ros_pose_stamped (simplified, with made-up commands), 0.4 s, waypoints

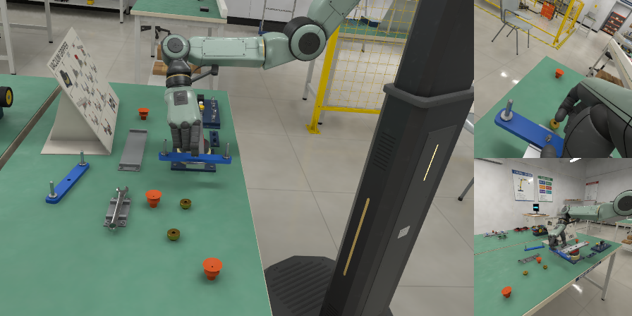R 172 501 913, -11 -16 -98, -88 48 2, 26, tips 22 25 129, 22 87 130, 8 53 89, -13 49 79. Base. Camera -645 1004 1432, 69 -54 -48, -56 -82 11
pose: {position: {x: 0.1723, y: 0.5011, z: 0.9126}, orientation: {x: 0.507, y: -0.856, z: 0.041, w: 0.091}}
gripper: {position: 0.0258}
thumb: {thumb_x: 0.0224, thumb_y: 0.0250, thumb_z: 0.1291}
index: {index_x: 0.0222, index_y: 0.0869, index_z: 0.1304}
middle: {middle_x: 0.0083, middle_y: 0.0528, middle_z: 0.0892}
ring: {ring_x: -0.0133, ring_y: 0.0486, ring_z: 0.0792}
base: {forward: 0.0000, left: 0.0000, turn_left: 0.000}

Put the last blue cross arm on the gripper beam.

pose: {position: {x: 0.2065, y: 0.5552, z: 0.9683}, orientation: {x: 0.325, y: -0.942, z: 0.010, w: 0.079}}
thumb: {thumb_x: 0.0221, thumb_y: 0.0246, thumb_z: 0.1289}
index: {index_x: 0.0215, index_y: 0.0875, index_z: 0.1306}
middle: {middle_x: 0.0083, middle_y: 0.0527, middle_z: 0.0888}
ring: {ring_x: -0.0136, ring_y: 0.0486, ring_z: 0.0789}
